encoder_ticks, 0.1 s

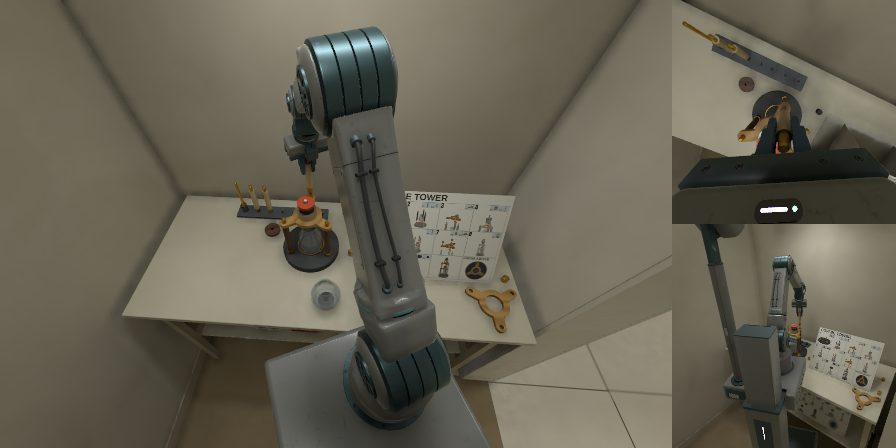R joints -3 32 -6 95 6 45 -11, 628 -9 312, 14 1 -99, 10 -99 0, 19. Torso joints 596. Base. Head -19 52. Camera -5 125 861, 58 -21 -79, -33 -94 0
2013,2409,1980,3127,2114,2565,1918,19,596,0,0,2048,1828,2637

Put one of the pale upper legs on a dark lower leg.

2013,2411,1981,3128,2114,2562,1918,0,596,0,0,2048,1828,2637
